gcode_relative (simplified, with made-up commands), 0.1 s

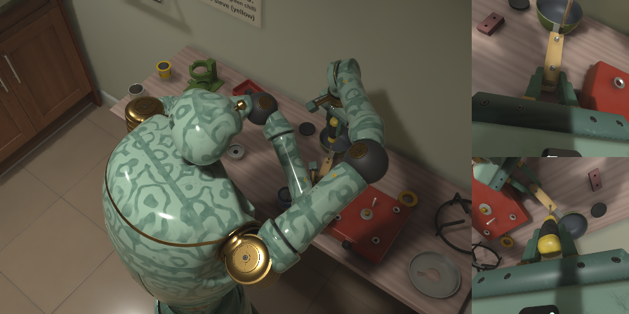R 518 2 227, 1 0 -100, -4 100 0, 28. L 457 -36 53, 67 44 -61, 54 -84 0, 25. Base. Camera -176 -598 1308, 31 51 -81, 83 -56 -4

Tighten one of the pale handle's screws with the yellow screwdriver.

T1 G91 G1 X-0.4 Y0.2 Z-2.6 A0.0 B0.0 C0.0 S0.4
T2 G91 G1 X0.0 Y0.0 Z0.0 A0.0 B0.0 C0.0 S0.2
